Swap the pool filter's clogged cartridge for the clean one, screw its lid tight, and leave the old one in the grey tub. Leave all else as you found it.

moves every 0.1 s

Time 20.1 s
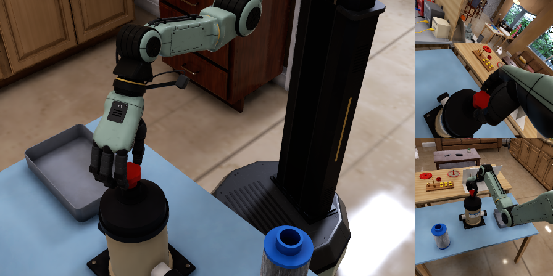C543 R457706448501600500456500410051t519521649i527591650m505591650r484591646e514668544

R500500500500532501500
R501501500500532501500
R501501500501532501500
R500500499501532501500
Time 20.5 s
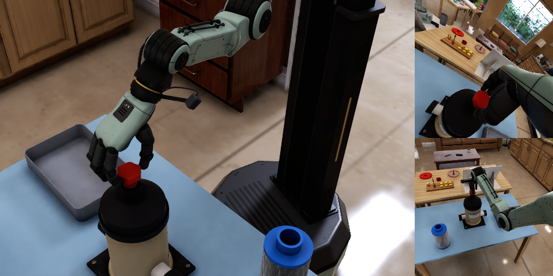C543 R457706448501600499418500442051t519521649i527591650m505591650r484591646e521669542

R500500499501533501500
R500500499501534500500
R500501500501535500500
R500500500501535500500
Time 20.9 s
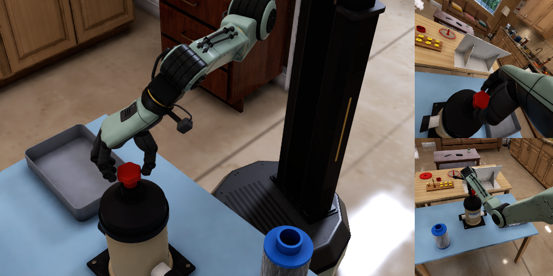C543 R456706448500600499400500491051t519521649i527591650m505591650r484591646e523665534

R501500500502534500500
R500500499502534500500
R500500499501533500500t500503500i500495499m500497500r500496500
R500499500501529500500t500505500i500493499m500495500r500495500
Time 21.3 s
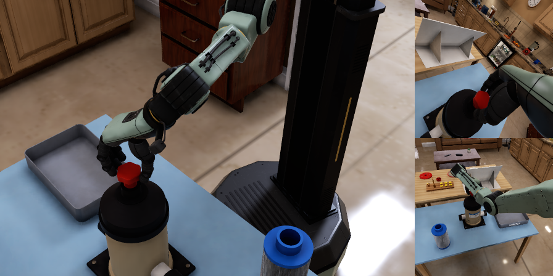C543 R456707448500600499409500541048t519522649i527588650m505589650r484589646e520653520

R501499501501521500500i500494500r500495500
R501499501501510500500t500499500i500501500m500495500r500495500
R501499501501496500500t501506499i500497499m500499499r500496500
R501499500501483500500t502521495i500489497m501495498
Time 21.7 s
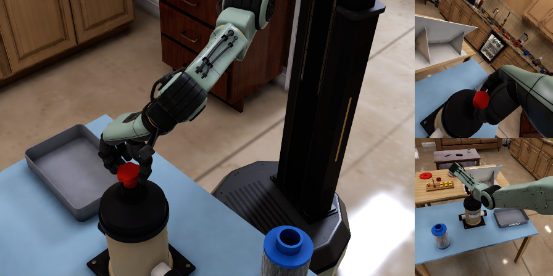C543 R456706448500600500412500547044t520524648i527587650m505586650r484583646e519647515

R501499500500476500500t503535490i499480495m501492497
R500499501500471500500t503536489i499478495m501490497
R499499501500467500500t503535489i499477494m500489497r500499500
R499499501500464500500t502535489r500498500
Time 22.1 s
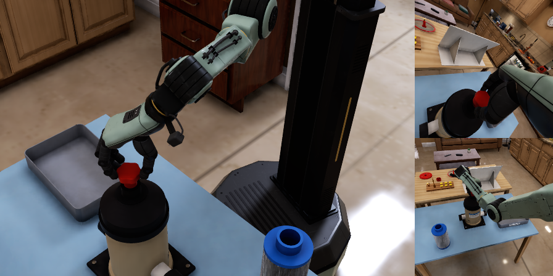C543 R457706448500600501400500502040t520527648i527587650m505585649r484582646e522660527

R499499501499463499500
R499500501499464499500
R499500501499465500500
R499500500500466500500t502533490i500478495
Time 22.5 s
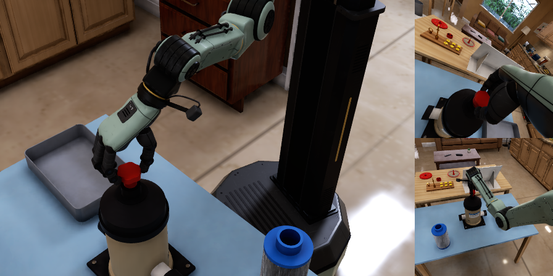C543 R457706448500600501414500449040t520527648i527587650m505585649r484581646e522668539

R499500500500467500500
R498500500499468499500
R498500500499468499500t502531491i499480495m501491497
R499500500500467499500t502530491i499481495
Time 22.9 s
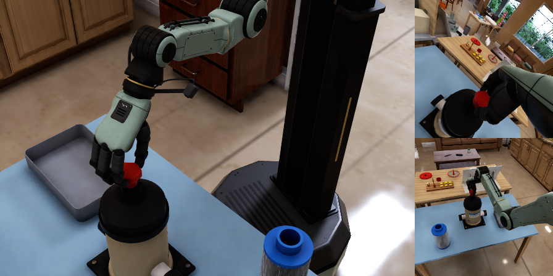C543 R457706448499600500449500414040t520527648i528586650m505585649r484581646e518669544

R499500500500467499500t502529492i499482495
R499500500500467499500t502528493i499482496m500492498
R499500500500467499500
R499500499500467499500
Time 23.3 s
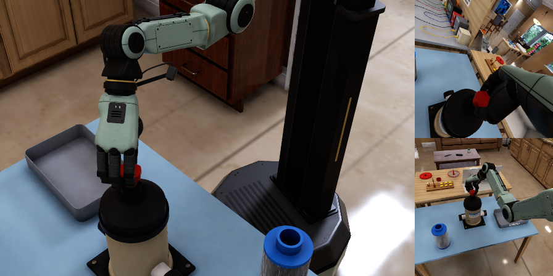C543 R457706448499600500497500400041t520526649i528586650m505585650r484581646e510665543

R499500499500467499500
R499500499500468499500t502527493i499483496
R499500499500469499500t502526493i499484496m501493498
R499500499501470499500t501524494i499485497m501494498
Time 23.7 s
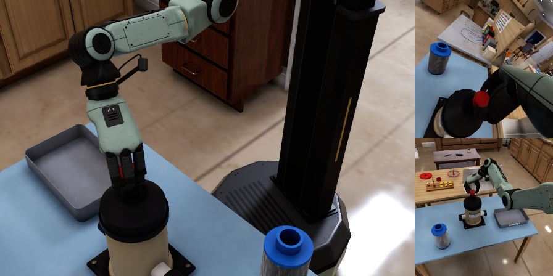C543 R457706448499600500544500410041t520526649i527586650m505585650r484581646e499655536

R499500499501473499500t500511498i500493499m500497499
R499500499500477499500t499500500i501500500m499500500
R500500499500481499500t499500500i500501500m500501500r500501500
R500500500501489500500t499500500
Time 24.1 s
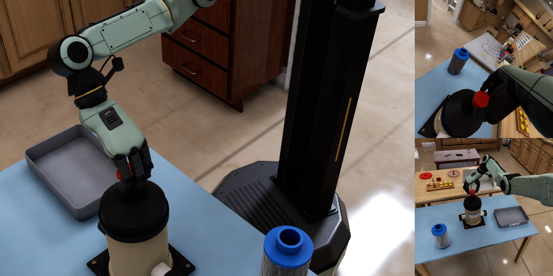C543 R457706448500600500571500429044t521524649i528588650m505586650r484581646e491640528

Rt499500500i500501500m500502500r500502500
R500500500t499499500i500502500m500503500r500503500
R500500500500500499500t499496500i500505500m500505500r500506500
Rt498496499r500509500
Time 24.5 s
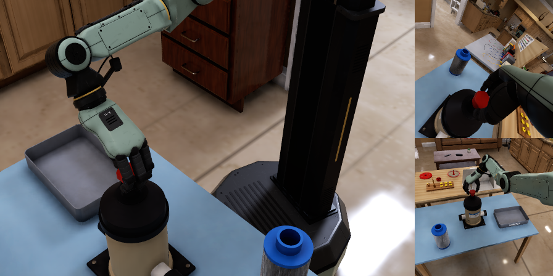C543 R457706448500600500572500430051t520521649i528591650m505590650r484586646e490638527

Rt499498499i499501500r500507500
R500500500500503500500t499501500
R500500500500510500500
R500500501500517500500
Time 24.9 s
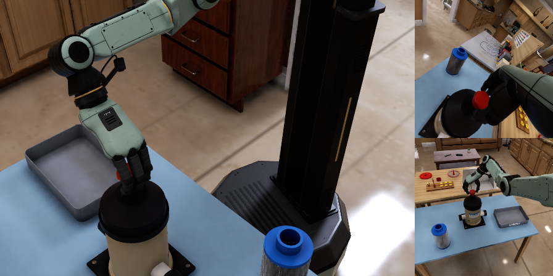C543 R456706448500600500564500423051t519521649i527591650m505591650r484591646e491641529

R500500501500520500500t500501500
R501500501500522500500
R501500500500527500500
R500501500500532501500
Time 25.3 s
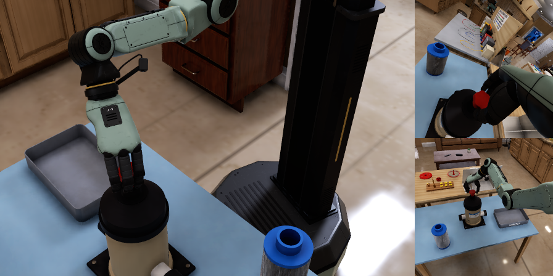C543 R456706448500600501530500404051t519522649i527591650m505591650r484591646e499655536

R500501500500534501500
R501500500499533500500
R501500500500533500500
R500500500500533501500
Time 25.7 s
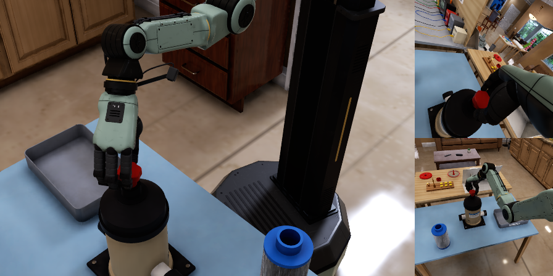C543 R457706448501600500478500402051t519522649i527591650m505591650r484591646e510665543

R500500499500533501500
R501501499500533501500
R501501499501532501500
R501501500501532500500
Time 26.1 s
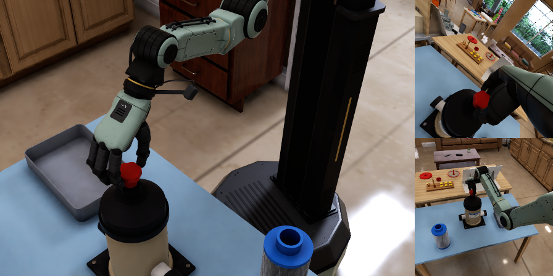C543 R457706448501600500434500425051t519522649i527591650m505591650r484592646e518669544

R500500500500532501500
R500500499501532501500
R500500499501533500500
R500500499501534500500
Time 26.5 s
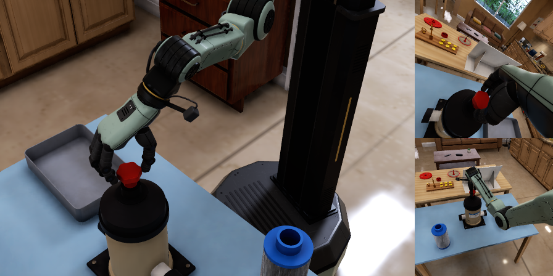C543 R456706448501600499405500467051t519522649i527591650m505591650r484592646e522668538

R500501500501535500500
R500500499502535501500
R501500499502534500500
R501499500501534500500t500501500i500499500m500499500r500499500
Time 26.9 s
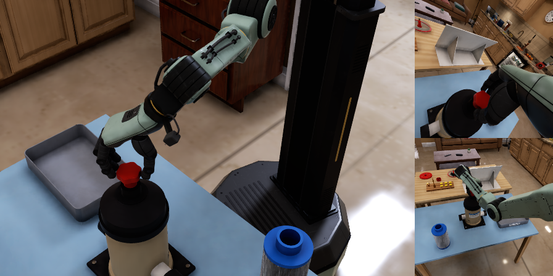C543 R457706448500600499402501520051t519522649i527591650m505591650r484591646e522659526

R500499500501532500500t500504500i500495500m500496500r500495500
R500500500501528500500t500505500i500494500m500495500
R500499500501519500500t500505500i500494500m500495500r500495500
Rt501499500i500499500m500495500r500496500
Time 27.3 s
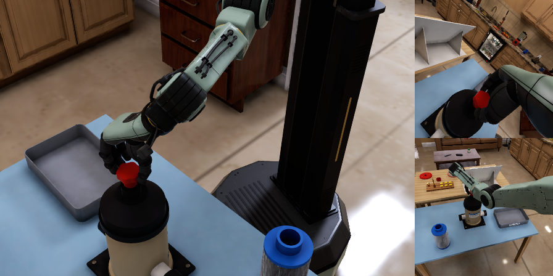C543 R456706448500600500415500553044t518524649i527587651m505586650r484586646e519646515

R501499501501493499500t502510498i500493498m500498499r500495500
R501499501501481500500t503524494i500486496m501495498
R501500501500475500500t503537489i500478494m501492497
R500499500500471500500t502537488i499478494m501491497
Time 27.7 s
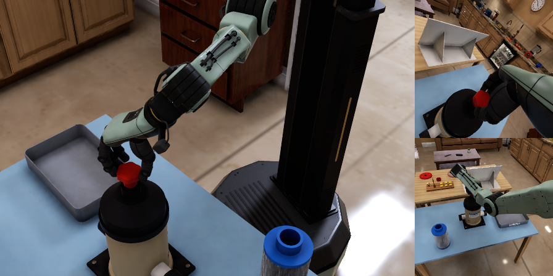C543 R457706448500600500404500526041t520527648i528587650m505586649r484582646e521654521

R499499500500466500500t502537489i499476494m500490497r500499500
R499499501499463500500m500489497
R499499501499464500500r500499500
R499500501500465500500t503534489i499478494m501490497
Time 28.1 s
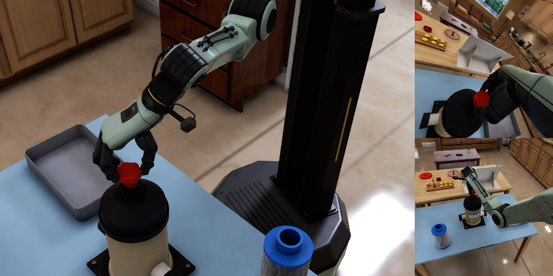C543 R457706448500600501404500472040t519527649i528587650m505586650r484581646e523665534

R499500501500465500500t503530491i499480495m501491497
R499500500499466500500t502527493i499482496m501492498
R499500500499467499500t502526493
R499500500499467499500t502524494i499483496m500493498
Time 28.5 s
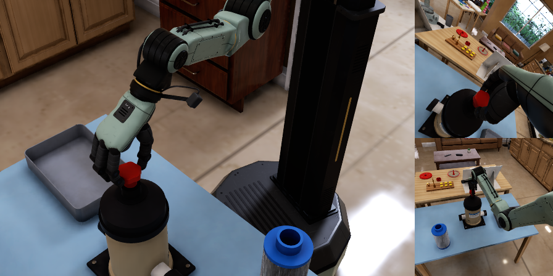C543 R457706448500600501431500428041t519527649i528587650m505586650r484581646e520669542

R498500500499467499500t502523494i499483496
R498500500500467499500
R499500500500467500500t501525494
R499500500499467499500t501527493i499481496m501492498
